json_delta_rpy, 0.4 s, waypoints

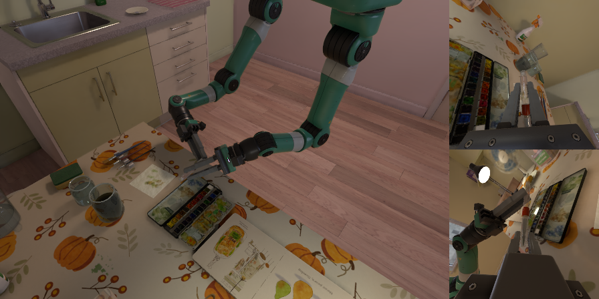R 417 91 87, 3 96 -29, 47 -27 -84, 16. L 488 161 114, 92 -25 -30, 13 -54 83, 15. Base. Camera 650 703 734, -34 -65 -68, -88 47 -1

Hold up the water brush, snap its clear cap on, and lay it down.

{"right": {"position": {"x": -6.6, "y": -4.2, "z": -1.7}, "rotation": {"roll": -0.3, "pitch": -0.4, "yaw": 0.0}, "grip": 0.11}, "left": {"position": {"x": -5.3, "y": -3.2, "z": -2.7}, "rotation": {"roll": -0.5, "pitch": 0.5, "yaw": -0.3}, "grip": 0.09}}
